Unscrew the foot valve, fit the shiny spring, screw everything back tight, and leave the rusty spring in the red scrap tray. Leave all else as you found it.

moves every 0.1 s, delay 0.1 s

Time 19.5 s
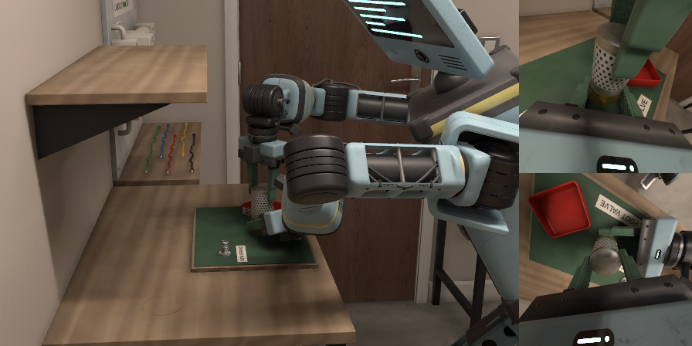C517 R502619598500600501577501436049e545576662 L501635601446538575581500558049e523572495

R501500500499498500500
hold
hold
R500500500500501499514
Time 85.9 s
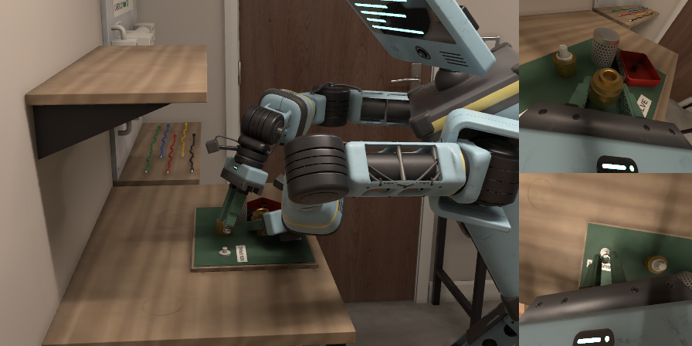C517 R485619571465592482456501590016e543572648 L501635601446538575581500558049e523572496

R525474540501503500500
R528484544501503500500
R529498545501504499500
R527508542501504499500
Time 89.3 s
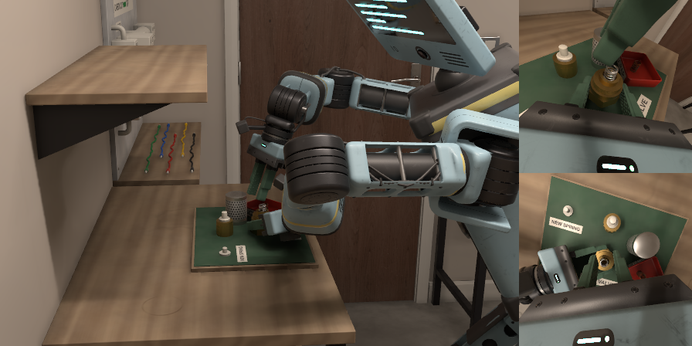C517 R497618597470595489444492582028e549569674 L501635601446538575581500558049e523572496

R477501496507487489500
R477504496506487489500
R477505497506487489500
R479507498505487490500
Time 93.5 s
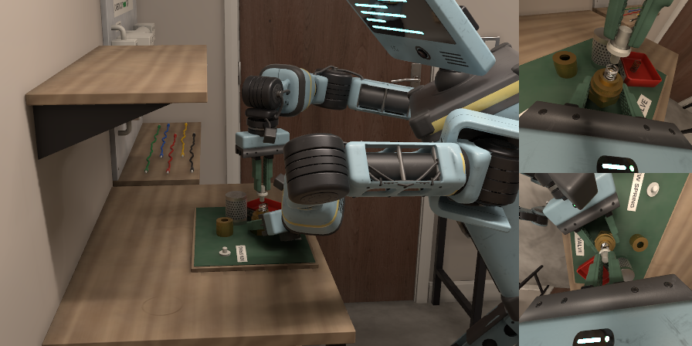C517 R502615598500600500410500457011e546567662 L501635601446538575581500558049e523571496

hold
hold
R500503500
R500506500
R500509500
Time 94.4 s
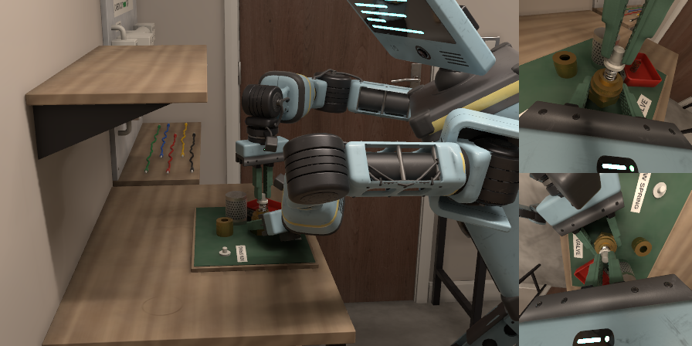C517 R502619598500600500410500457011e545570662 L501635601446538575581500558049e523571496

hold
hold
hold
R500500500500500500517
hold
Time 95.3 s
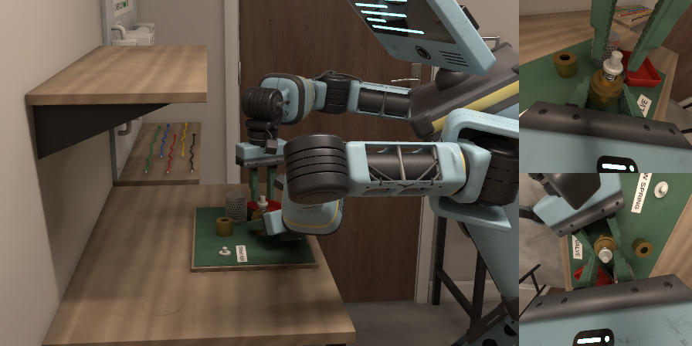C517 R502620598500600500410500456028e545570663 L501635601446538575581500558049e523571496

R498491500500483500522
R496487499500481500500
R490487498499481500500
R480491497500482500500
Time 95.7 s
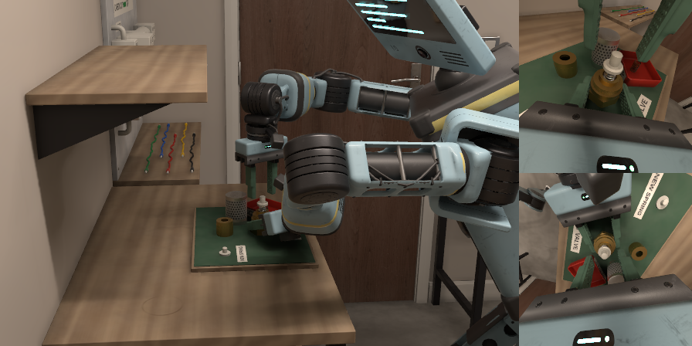C517 R502617598500600500421500438050e545569662 L501635601446538575581500558049e523571496

R473499497500482500500
R469506495500481501500
R470514496500481501500
R473519496500481500500
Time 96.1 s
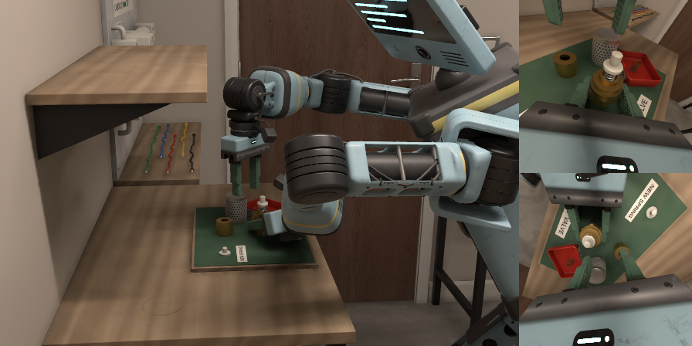C517 R490616596500600500444500417050e544570649 L501635601446538575581500558049e523571496

R478522497500482500500
R485522498500481501500
R492518499500481501500
R497513499500482501500
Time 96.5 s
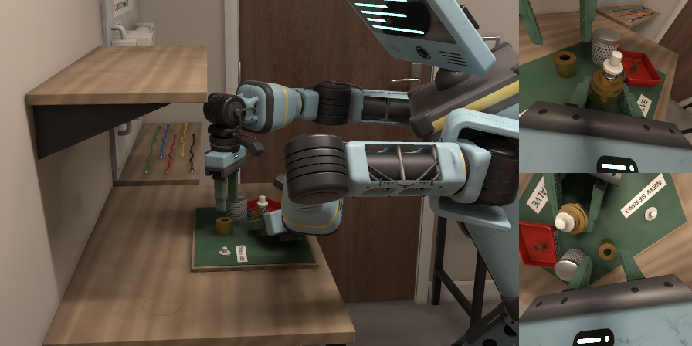C517 R482625595500600500469500405050e543575641 L501635601446538575581500558049e523571496

R499507499500486501500
R499503500500493500500
R500500500500498500500
hold
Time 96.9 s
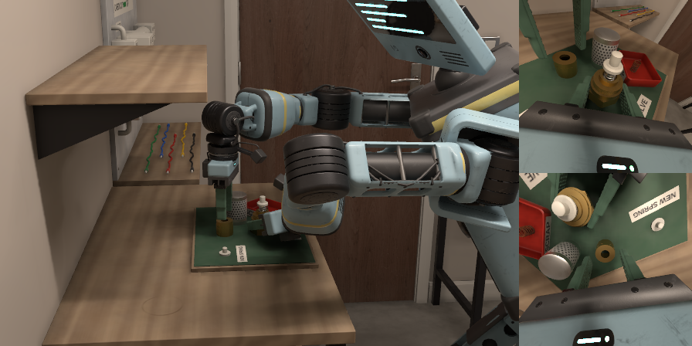C517 R481628595500600500485500401050e543576641 L501635601446538575581500558049e523571496

R500500501
hold
R500502500
R500505500
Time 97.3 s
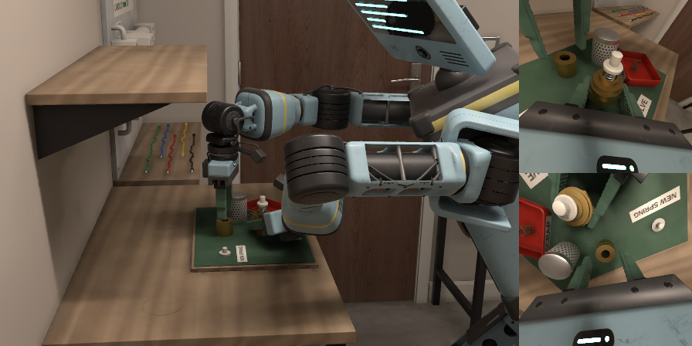C517 R481628595500600500485500401050e543576641 L501635601446538575581500558049e523571496

R500510500
R500515500
R500515500
R500512500
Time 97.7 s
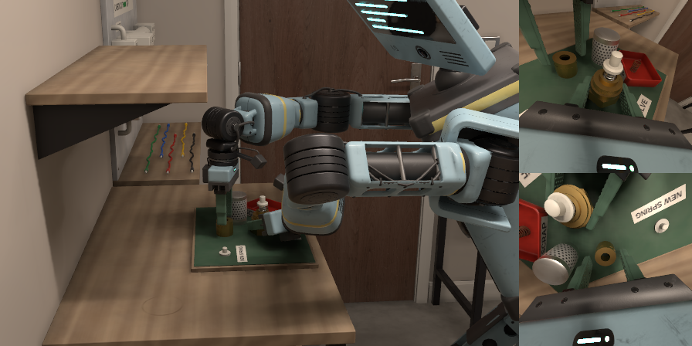C517 R481633595500600500485500401050e543579641 L501635601446538575581500558049e523571496

R500507500
R500503500
hold
R500500500500500500460
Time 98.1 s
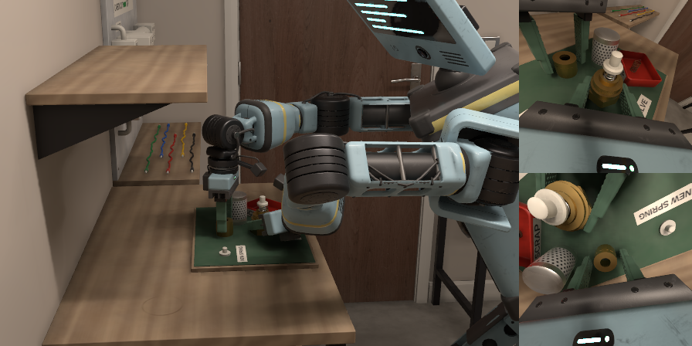C517 R481635595500600500485500401050e543580641 L501635601446538575581500558049e523571496

R500500500500500500460
R500500500500500500460
R500500500500500500463
hold
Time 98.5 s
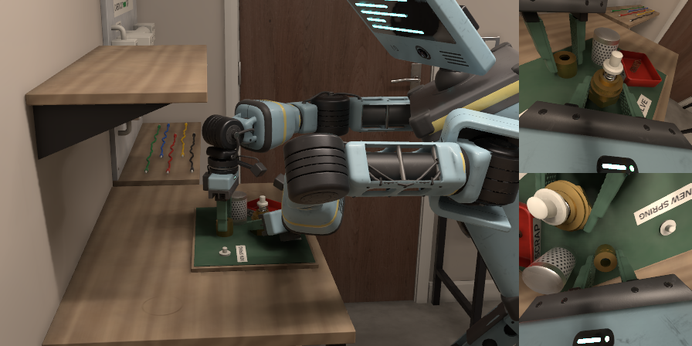C517 R481635595500600500485500401037e543580641 L501635601446538575581500558049e523571496

hold
R500496500500492500500
R501491500500485500500
R502482500500482500500
R505475501500481500500
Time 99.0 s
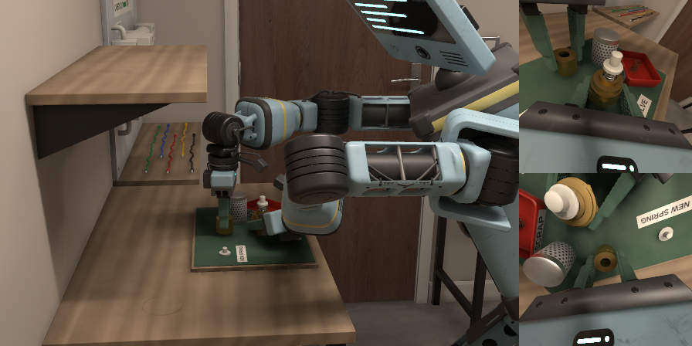C517 R482632595500600500502500400037e543578642 L501635601446538575581500558049e523571496

R509469501500481500500
R514466502500481500500
R519467504500482500500
R523469504500482500500
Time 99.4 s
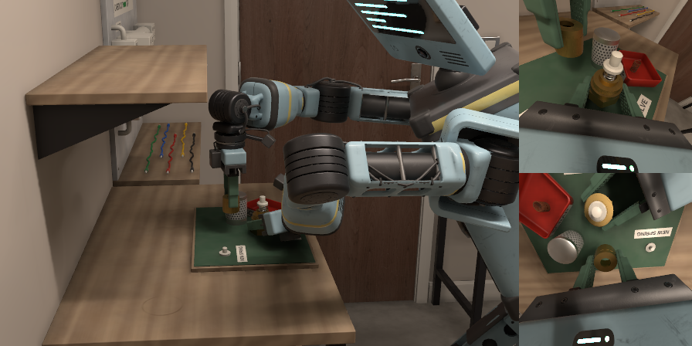C517 R487618596500600500530500405037e544571649 L501635601446538575581500558049e523571496

R526473504500481500500
R528478504500481500500
R526489505500482499500
R522500504500482499500
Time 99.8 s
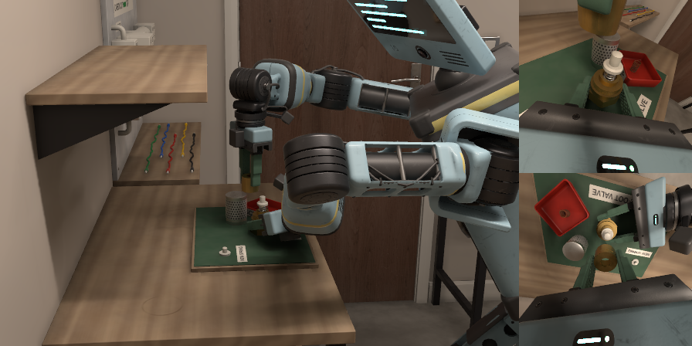C517 R497610598499600500552500415037e545567656 L501635601446538575581500558049e523571496

R514511502500482499500
R507517501500483500500
R503519500500489500500
R501517500
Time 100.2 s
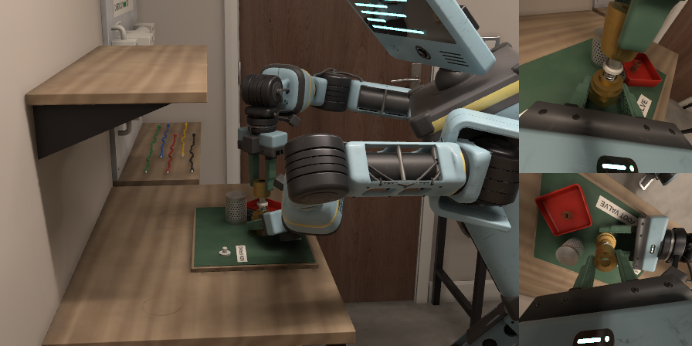C517 R502614599500600500572500431037e545569662 L501635601446538575581500558049e523571496

R500514500
R500510500
R500505500
hold
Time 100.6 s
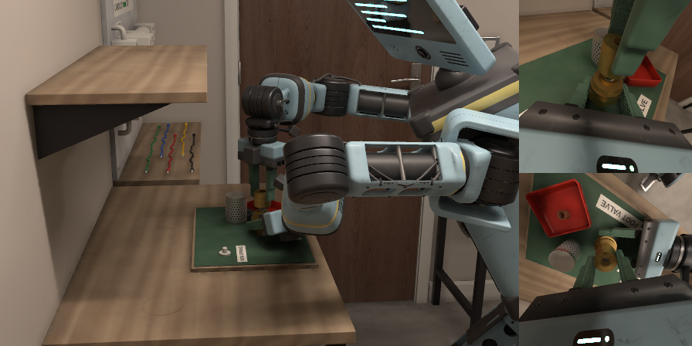C517 R503620599500600500573500432037e545573663 L501635601446538575581500558049e523571496

hold
R500503499
R500507499
R500509499
R500508500
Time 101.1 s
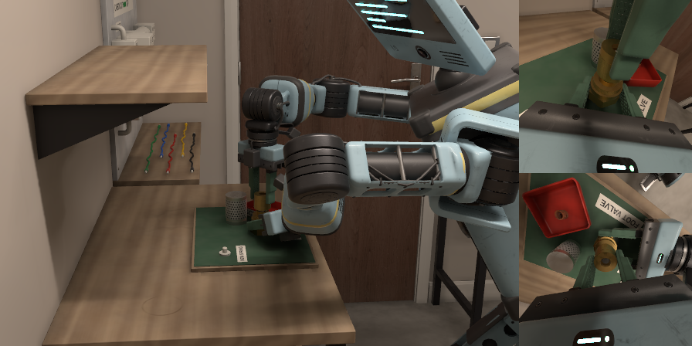C517 R502622598500600500573500432037e545574663 L501635601446538575581500558049e523571496

hold
R500501500
hold
hold
R500501500500523500500
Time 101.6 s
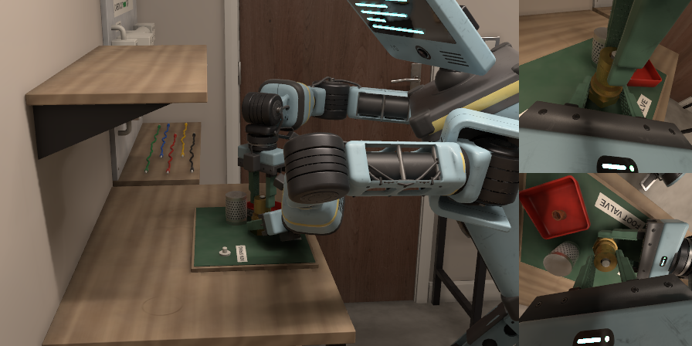C517 R502623598500600500573500432037e545575663 L501635601446538575581500558049e523571496

R500501500500546500500
R500501500500556499500e500497500
R500501500500557499500
R500501500500557499500
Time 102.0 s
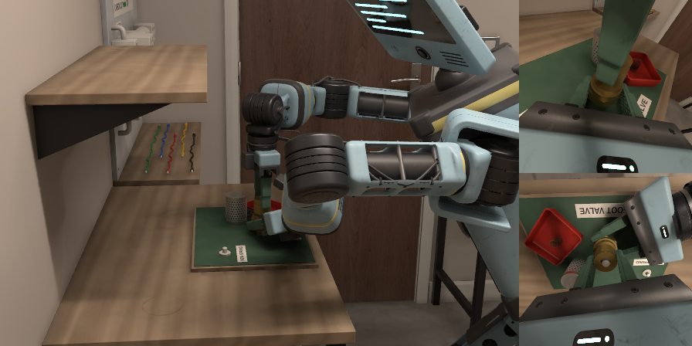C517 R502623598500600500508500400037e545574663 L501635601446538575581500558049e523571496

R500501500500556499500
R500501500500556499500
R500501500500556500500
R500501500500557500500
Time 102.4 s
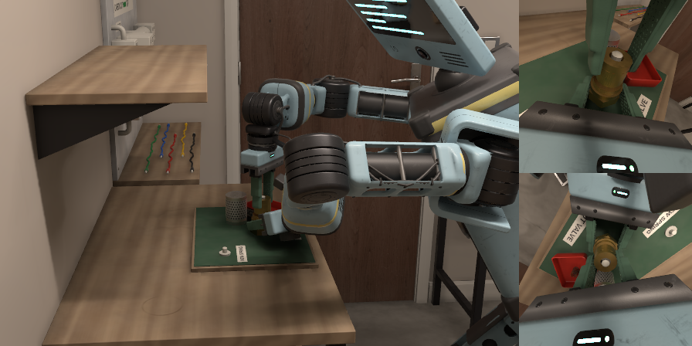C517 R502623598500600500432499427037e545573663 L501635601446538575581500558049e523571496

R500501500500557499500
R500501500500557499500e500496499
R500501500500556499500
R500501500500557499500
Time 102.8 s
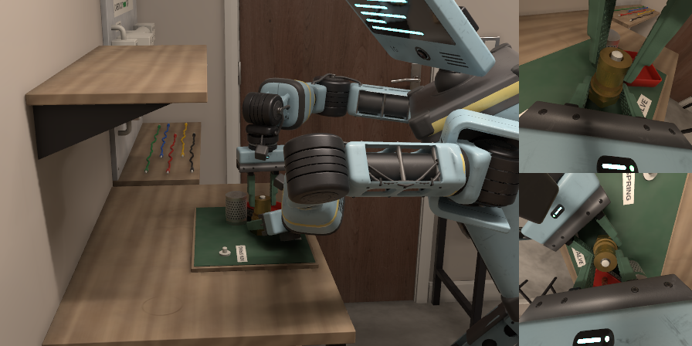C517 R502624598499600500400499501037e545572663 L501635601446538575581500558049e523571496

R500501500500557499500
R500501500500556499500
R500501500500556499500
R500501500499556499500
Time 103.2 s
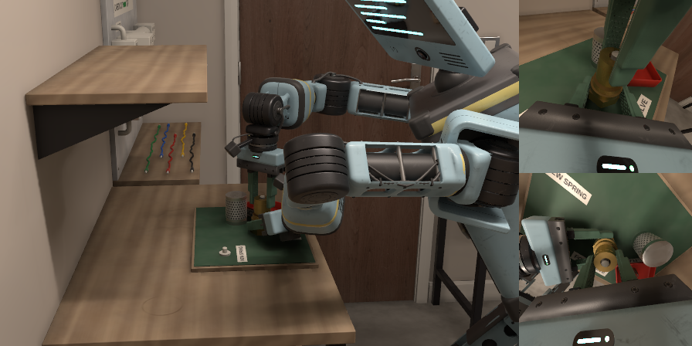C517 R502624598500600501434499575037e545571663 L501635601446538575581500558049e523571496

R500501500499556499500e500495499
R500501500499557500500
R500501499500557500500
R500501499500556500500
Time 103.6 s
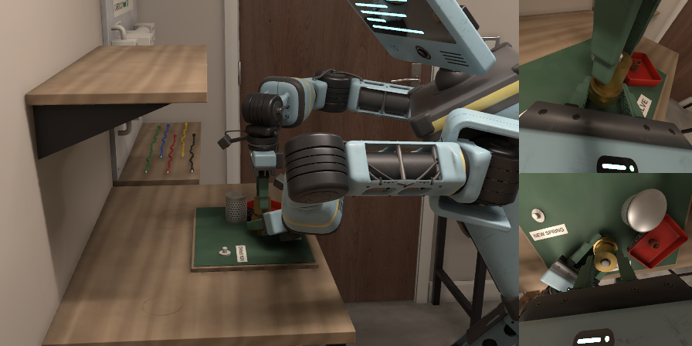C517 R502624598500600501511499599037e545569663 L501635601446538575581500558049e523571496

R500501499499556500500
R500501500499557500500
R500501499499556500500
R500501499499556500500
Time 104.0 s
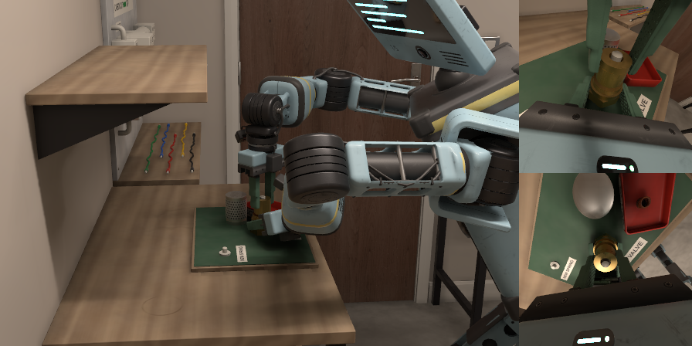C517 R502624599500600501581500559037e546568663 L501635601446538575581500558049e523571496

R500501499499556500500
R500501499499557500500e500494499
R500501499500553500500
R500501499500534500500
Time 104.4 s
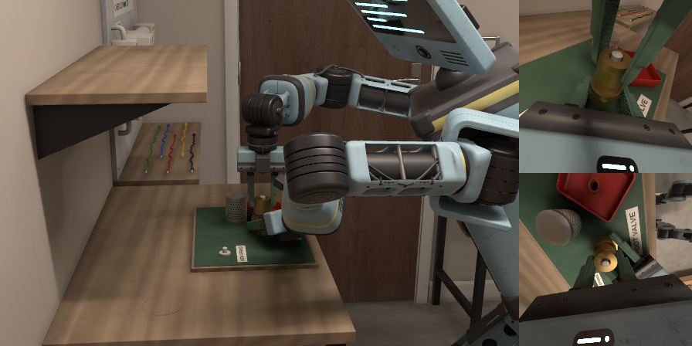C517 R502624599500600500598500482037e546565662 L501635601446538575581500558049e523571496

hold
hold
hold
R500501499500499500513
R500501499500495500500
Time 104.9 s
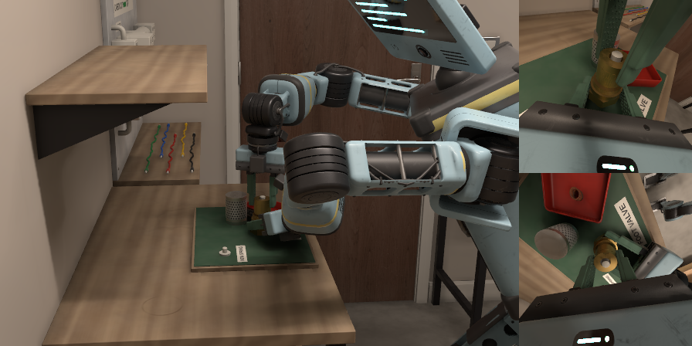C517 R502624599500600500596500471037e546565662 L501635601446538575581500558049e523571496

R500501499500476500500
R500500500500456500500
R500500501500446500500
R500500501500445500500
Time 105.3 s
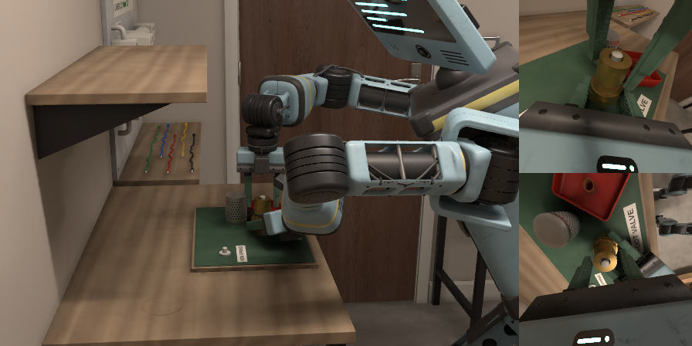C517 R502624598500600500599500514050e546567662 L501635601446538575581500558049e523571496

R500500500500445500500
R500500500500445500500
R500500500500445500500
R500500500500445501500
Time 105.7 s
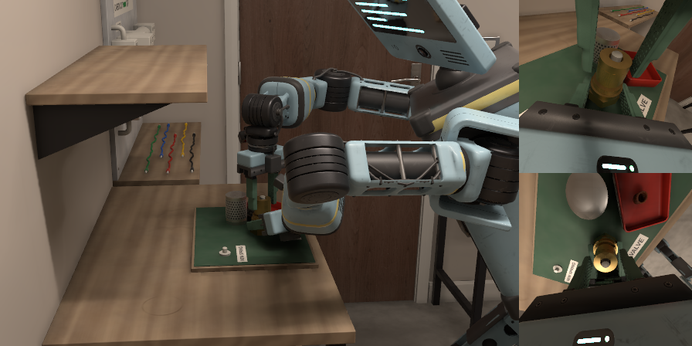C517 R502624598500600500558499582050e545569663 L501635601446538575581500558049e523571496

R500500500500445501500
R500500500500445500500
R500500500500445500500
R500500500500444500500
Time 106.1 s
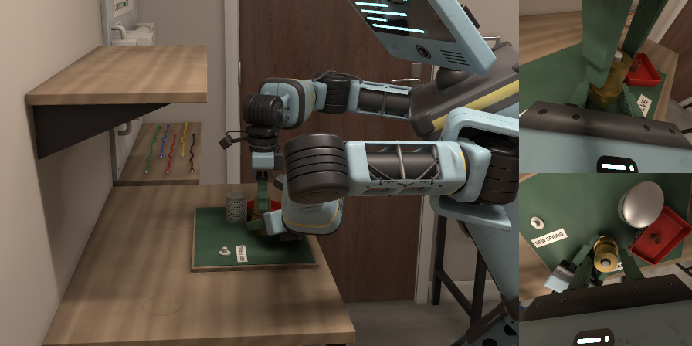C517 R502624598500600500481500598050e545571663 L501635601446538575581500558049e523571496

R500500500500444500500
R500500500500445500500e501500502
R500500500500445500500
R500500500500445500500
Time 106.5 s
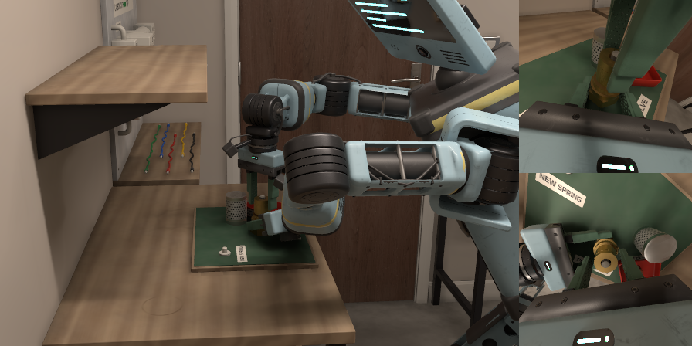C517 R502624598500600500415500553050e545572663 L501635601446538575581500558049e523571496

R500500500500445500500
R500500500500445500500
R500500500499445500500
R500500500499445500500
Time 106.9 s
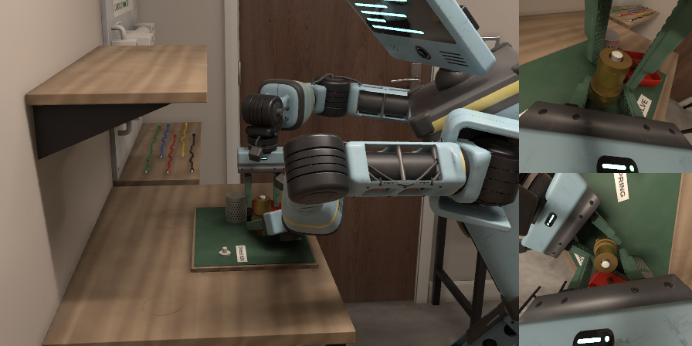C517 R502624598500600500403500474050e545573663 L501635601446538575581500558049e523571496

R500500501500445501500
R500500500500444501500
R500500500500444500500
R500500500500445500500
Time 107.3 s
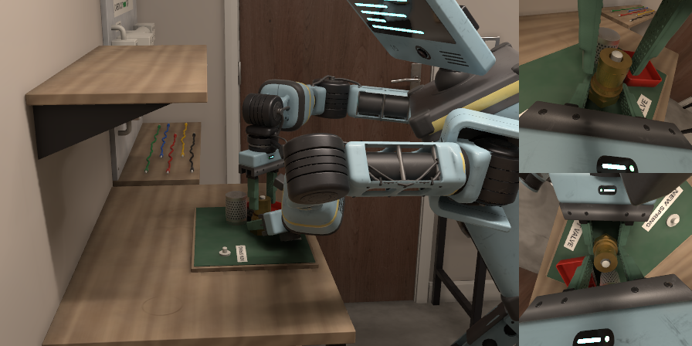C517 R502624598500600500444500417050e545574663 L501635601446538575581500558049e523571496

R500500500500445500500
R500500500500445501500
R500500500500445501500
R500500500500448500460e500496499
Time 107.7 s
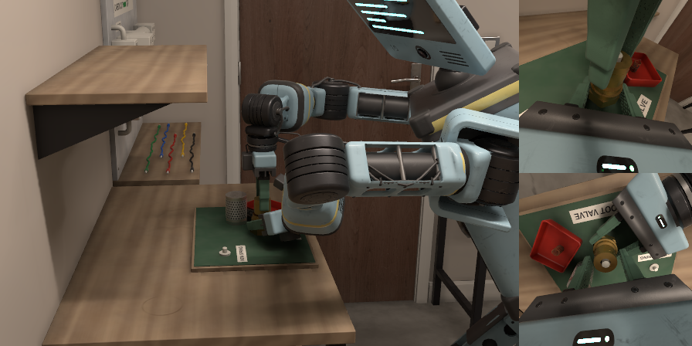C517 R502624598500600500531500405050e545575663 L501635601446538575581500558049e523571496

R500500500500467500460
R499500500500487500460
R500500500500497500490
R500500500500500500490
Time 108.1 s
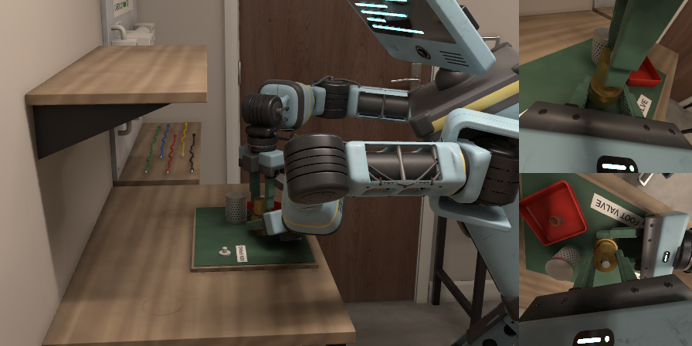C517 R502624598501600500566499425037e545574663 L501635601446538575581500558049e523571496

R500500500500500500490
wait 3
R500500500500523500500
R500500500500546500500
R500500500500555500500
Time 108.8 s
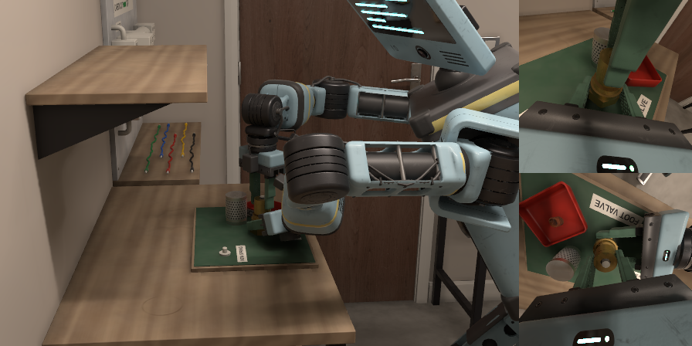C517 R502624598500600500548500412037e545574663 L501635601446538575581500558049e523571496

R500500500500555500500
R500500500500556499500
R500500500500555499500
R500500500500556499500
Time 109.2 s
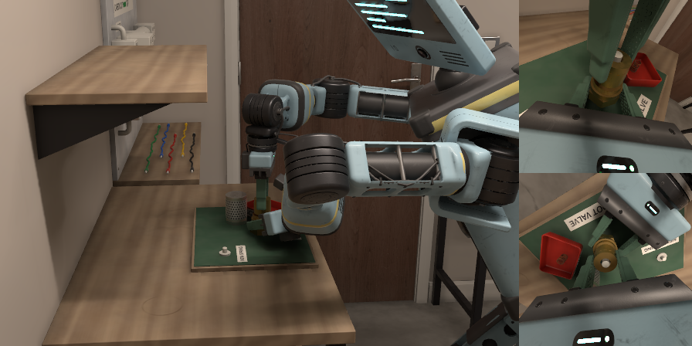C517 R502624598500600500469500405037e545574663 L501635601446538575581500558049e523571496

R500500500500556500500
R500500500500556500500
R500500500500555499500
R500500500500555499500
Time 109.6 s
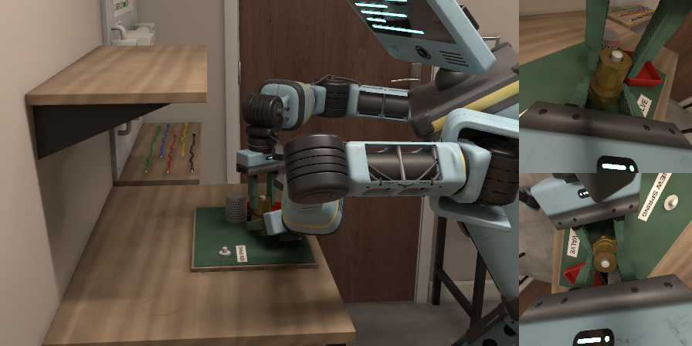C517 R502624598499600500414500449037e545573663 L501635601446538575581500558049e523571496

R500500500500556499500
R500500500500556500500e500494499
R500500500500556500500
R500500500500555499500
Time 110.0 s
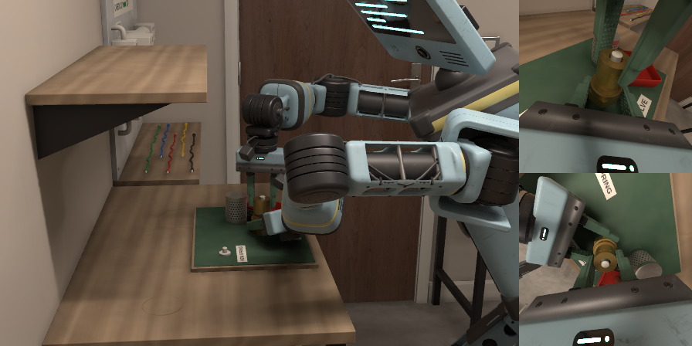C517 R502624598500600500404499528037e545572663 L501635601446538575581500558049e523571496

R500500500499555499500
R500500500499556500500
R500500499499556500500
R500500499499556499500
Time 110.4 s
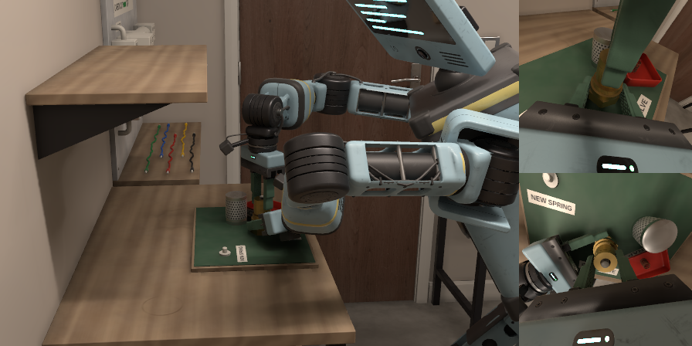C517 R502624598499600501464499593037e545570663 L501635601446538575581500558049e523571496

R500500499499556499500
R500500499499556500500
R500500499499555500500
R500500499499555500500e501495501
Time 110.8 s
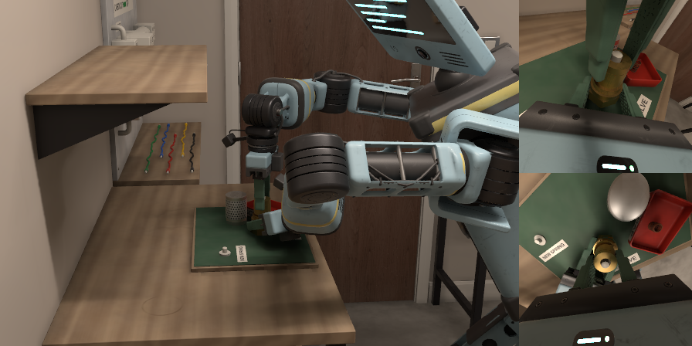C517 R502624598500600501544499590037e545569663 L501635601446538575581500558049e523571496

R500500499499556500500
R500500499499556500500
R500500499499555500500
R500500500500555500500
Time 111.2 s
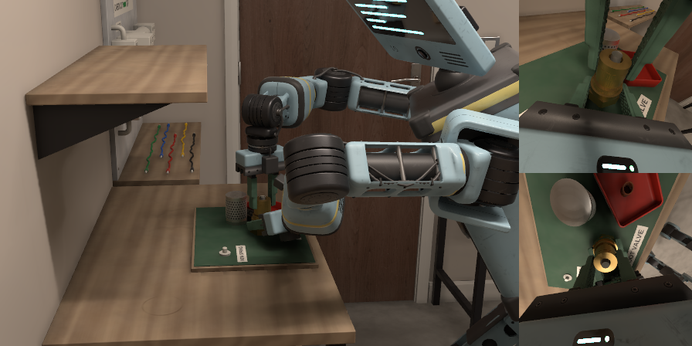C517 R502624598500600500596500530037e546567662 L501635601446538575581500558049e523572495

R500500500500552500500
R500500500500533500500
R500500500500513500500
hold
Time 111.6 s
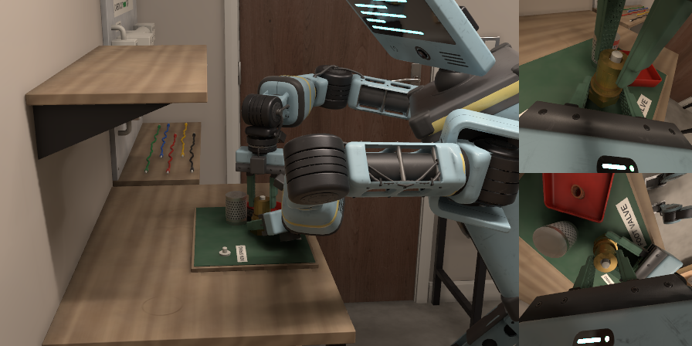C517 R502624598500600500596500471037e546566662 L501635601446538575581500558049e523572495

hold
R500500500500499500513
R500500500500495500500
R500500500500476500500
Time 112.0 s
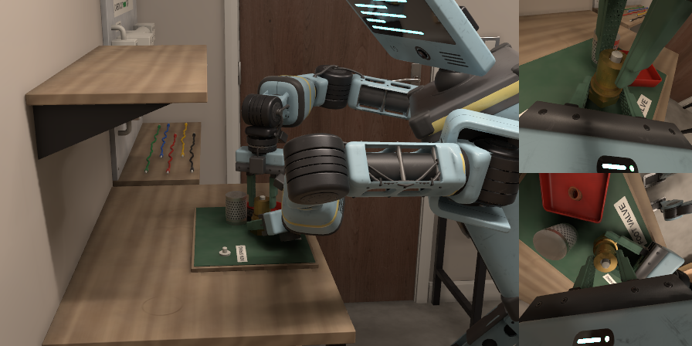C517 R502624598500600500596500471045e546566662 L501635601446538575581500558049e523571496

R500500500500456500500
R500500500500447500500e500501501
R500500500500445501500
R500500500500445501500
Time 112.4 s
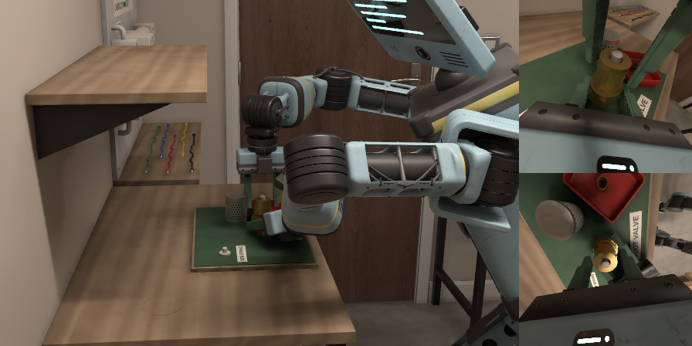C517 R502624598500600500594500533050e546567663 L501635601446538575581500558049e523572496

R500501500500445500500
R500500500500445500500
R500500500500445500500
R500500500500445500500
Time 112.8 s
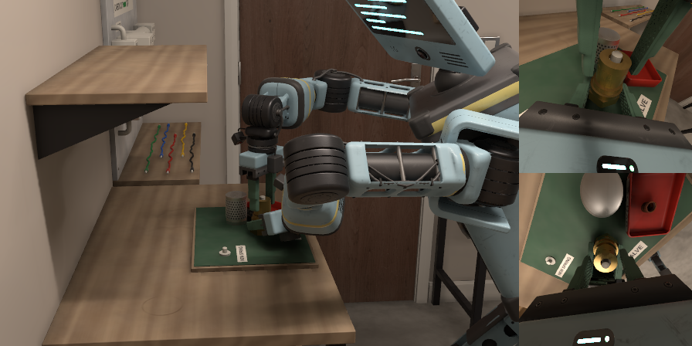C517 R502624598500600500541500591050e545570663 L501635601446538575581500558049e523571496

R500500500500445501500
R500500500500444501500
R500500501500444500500
R500500500500445500500
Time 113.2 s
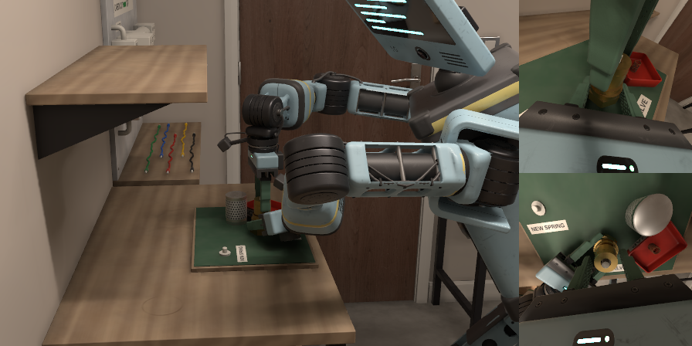C517 R502624598500600500471500596050e545571663 L501635601446538575581500558049e523572496

R500500500500445500500
R500500500500445500500e500501500
R500500500500445500500
R500500500500445501500
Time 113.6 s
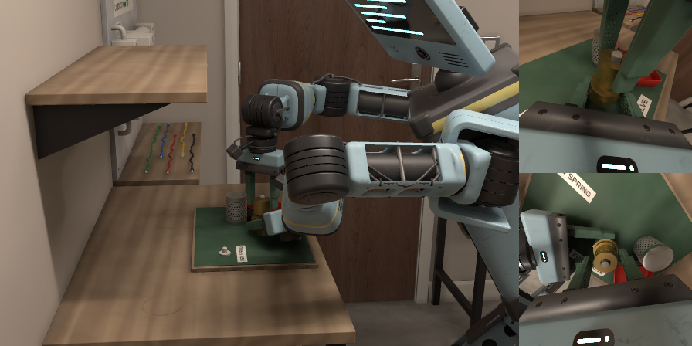C517 R502624598500600500406500535050e545572663 L501635601446538575581500558049e523572495

R500500500500444500500
R500500500500445500500
R500500500500445500500
R500500501500445500500
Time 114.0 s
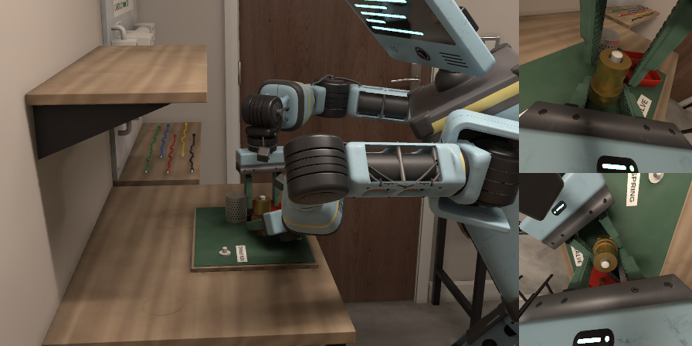C517 R502624598500600500406500465050e545573663 L501635601446538575581500558049e523572495

R500500500500444500500
R500500500500445500500e501498501
R500500500500445500500
R500500500500445500500
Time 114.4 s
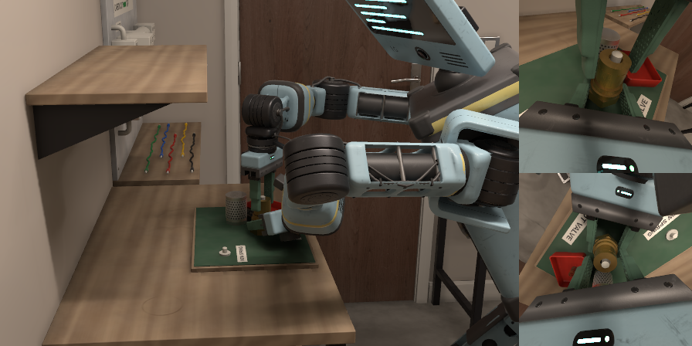C517 R502624598500600500471500404050e545574663 L501635601446538575581500558049e523571496

R500501500500445500500
R500500500500444500500
R500500500500448500460
R500500500500467500460
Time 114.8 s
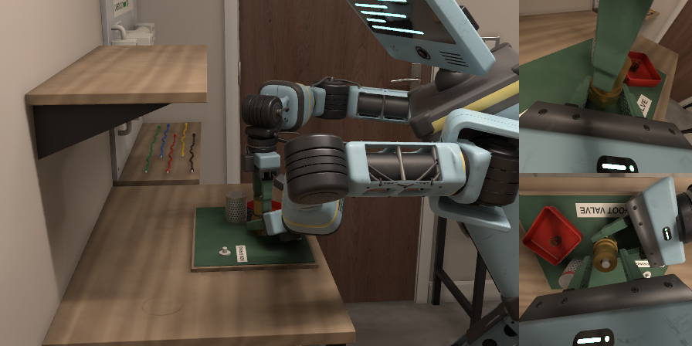C517 R502624598500600500549500413050e545575663 L501635601446538575581500558049e523571496

R500500500500487500460
R500500500500497500490
R500500500500500500490
R500500500500500500490
